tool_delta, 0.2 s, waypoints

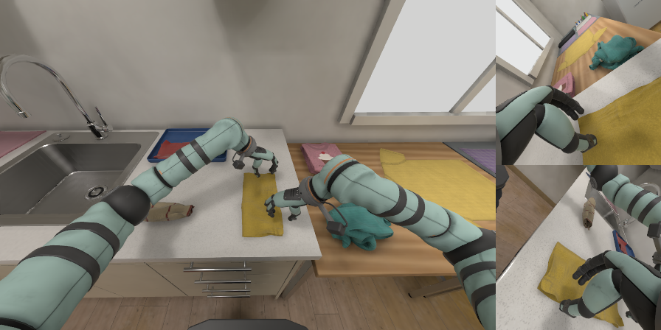R 91 407 236, 4 100 5, -95 2 32, 36, tips 12 15 105, 18 63 105, 3 63 105. L 59 403 395, 8 100 -1, -95 8 -31, 36, tips 12 -15 104, 18 -64 105, 3 -63 105. Base. Head 0 35. Camera 1365, 0 68 73, 100 0 0

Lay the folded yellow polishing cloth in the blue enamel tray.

R494503501499502510502t500499500i500501500m500502500 L505511500500500490503t500502500i500499500m500498500 B500500500
